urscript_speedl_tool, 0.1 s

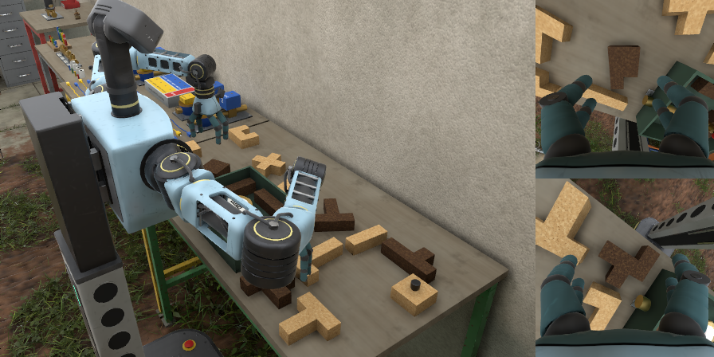R 1 757 850, -31 93 -21, -90 -21 39, 112, tips 19 -69 129, 19 69 129, -19 69 129, -19 -69 129. L -210 700 1395, 0 100 -1, 84 -1 -54, 84, tips 19 50 131, 19 -50 131, -19 -50 131, -19 50 131. Base. Camera 1660, -2 53 85, 100 3 0

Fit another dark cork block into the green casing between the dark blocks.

speedl(in_tool([0.031, 0.028, 0.045, -0.07, 0.12, 1.09]), a=5) # right
rq_move(0) # right
set_thumb([0.000, 0.000, 0.000]) # right
set_index([0.000, 0.000, 0.000]) # right
set_middle([0.000, 0.000, 0.000]) # right
set_ring([0.000, 0.000, 0.000]) # right
speedl(in_tool([0.000, 0.005, 0.000, 0.00, 0.00, 0.00]), a=5) # left
rq_move(63) # left
set_thumb([0.000, 0.000, 0.000]) # left
set_index([0.000, 0.000, 0.000]) # left
set_middle([0.000, 0.000, 0.000]) # left
set_ring([0.000, 0.000, 0.000]) # left
set_base([0.000, 0.000, 0.00])
